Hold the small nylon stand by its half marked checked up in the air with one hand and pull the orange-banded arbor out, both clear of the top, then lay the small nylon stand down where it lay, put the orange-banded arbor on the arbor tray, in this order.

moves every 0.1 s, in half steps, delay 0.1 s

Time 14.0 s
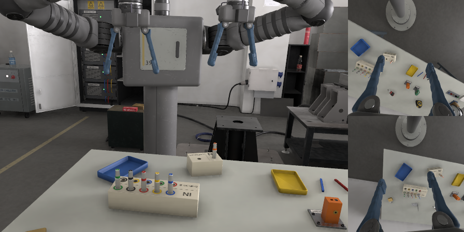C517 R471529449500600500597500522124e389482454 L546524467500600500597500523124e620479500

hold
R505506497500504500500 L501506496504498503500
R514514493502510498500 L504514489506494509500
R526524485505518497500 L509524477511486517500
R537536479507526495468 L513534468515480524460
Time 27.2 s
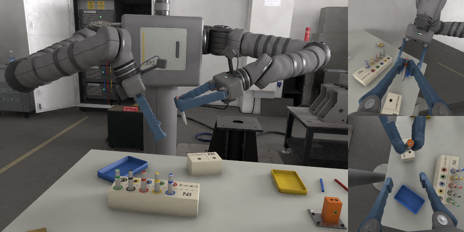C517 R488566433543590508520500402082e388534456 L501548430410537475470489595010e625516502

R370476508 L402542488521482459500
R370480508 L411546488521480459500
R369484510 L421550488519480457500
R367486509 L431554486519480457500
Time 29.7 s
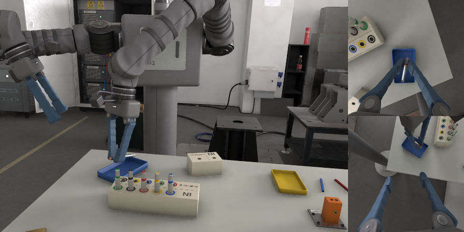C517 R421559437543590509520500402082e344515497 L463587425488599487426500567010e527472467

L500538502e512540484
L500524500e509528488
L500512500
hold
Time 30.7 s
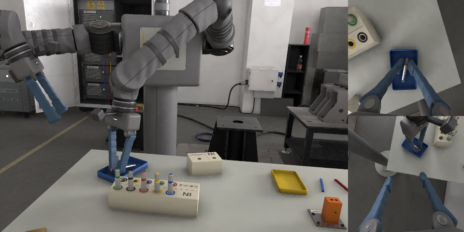C517 R421559437543590509520500402082e344515497 L463595426488599487426500567010e529480464

hold
hold
hold
L500492500
L502480500e519498498
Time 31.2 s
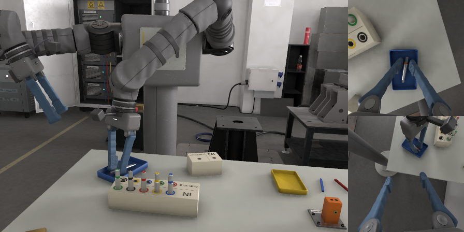C517 R421559437543590509520500402082e344515497 L463595426488599487426500567018e529480464

L504456503500500500532e535490497
L505430505e545480499
L505408505e542460507
L505398505
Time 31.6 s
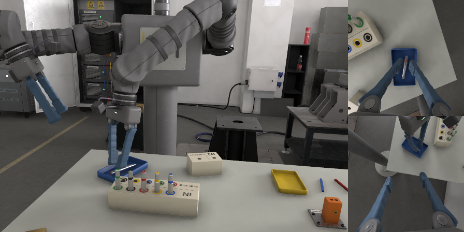C517 R421559437543590509520500402082e344515497 L463589426488599487426500567018e534478463

L505406505
L503422505
L503448505
L502472502
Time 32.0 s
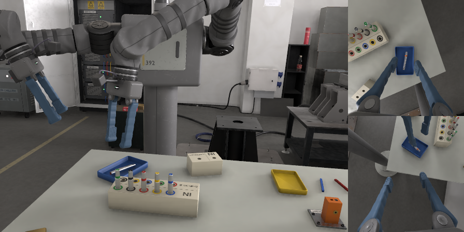C517 R421559437543590509520500402082e344515497 L464572427488598487426500567050e539469466

hold
hold
hold
hold
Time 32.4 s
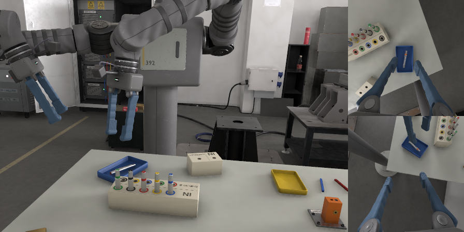C517 R421559437543590509520500402082e344515497 L464569427488599487426500567050e539467467

hold
hold
hold
hold
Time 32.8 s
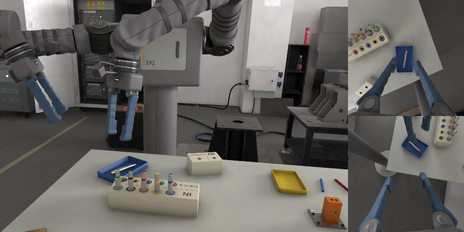C517 R421559437543590509520500402082e344515497 L464569427488599487426500567050e539467467

hold
hold
hold
hold
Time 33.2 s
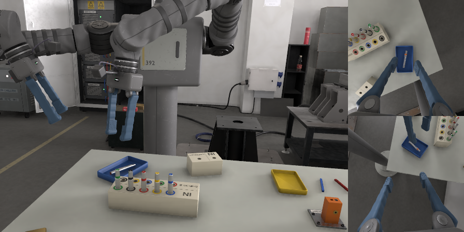C517 R421559437543590509520500402082e344515497 L464569427488599487426500567050e539467467

done
